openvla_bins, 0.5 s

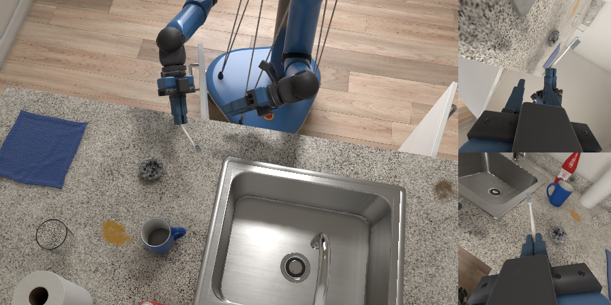R -139 -93 1308, 11 99 12, -80 16 -57, 7. L 5 -123 1313, -89 26 36, -38 -2 -92, 40. Camera 2058, 0 -41 -91

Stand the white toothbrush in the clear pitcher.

126 82 173 82 35 121 0 128 128 128 128 128 128 109
